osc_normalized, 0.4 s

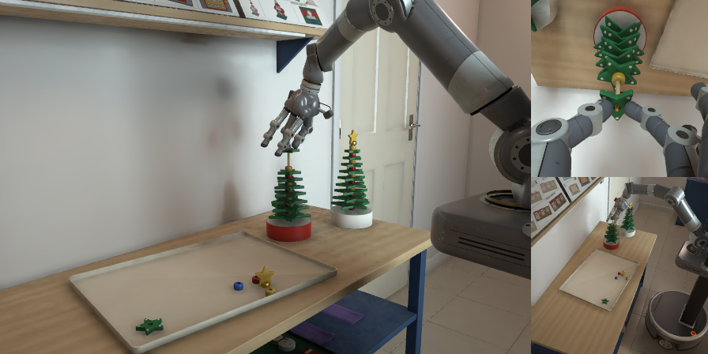R 756 0 310, 37 7 -93, -18 98 0, 13, tips 0 -20 176, 30 95 176, 0 16 179, -30 95 176. Base. Camera -318 916 482, 78 -59 -20, -60 -80 -1

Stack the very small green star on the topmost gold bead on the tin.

[-0.001, 0.003, -0.032, 0.000, 0.000, 0.000, 1.00, 0.000, 0.000, 0.000, 0.000, 0.000, 0.000, 0.000, 0.000, 0.000, 0.000, 0.000, 0.000, 0.000, 0.000, 0.000]
